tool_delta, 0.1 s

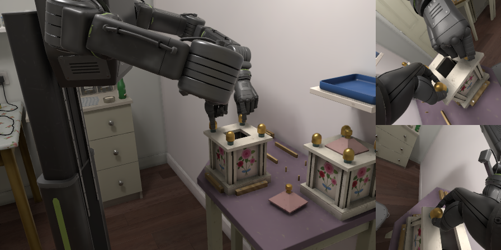R 52 379 929, -1 100 -3, 19 3 98, 8, tips 9 26 103, 13 56 105, 6 36 56, -8 33 51, -17 33 46. L 149 379 973, 0 100 2, -15 -2 99, 7, tips 14 -27 104, 12 -57 105, 5 -36 56, -8 -34 51, -17 -34 46. Base. Camera 555, -2 37 93, 100 6 0

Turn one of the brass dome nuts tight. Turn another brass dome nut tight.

R498501498498500572492t503500500i501500500m500500501r500500501l500500501 L500497498502499571493t499500500i500499500m500500501r500500501l500500501
